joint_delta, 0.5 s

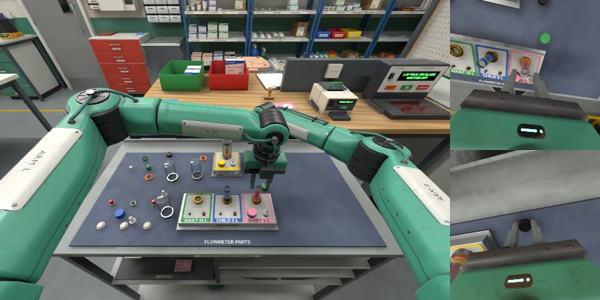R joints 80 20 -87 60 83 -86 40, 742 -152 24, -2 0 -100, -1 -100 0, 26. L joints 96 5 -96 97 -85 84 -89, 485 -108 134, 1 0 -100, -1 -100 0, 36. Torso joints 578. Base. Head 0 41. Camera 141 -1 577, 75 0 -66, 0 -100 0

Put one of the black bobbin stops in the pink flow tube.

R532562500664518468600492 L509593503538506509446500 T501 B500500500
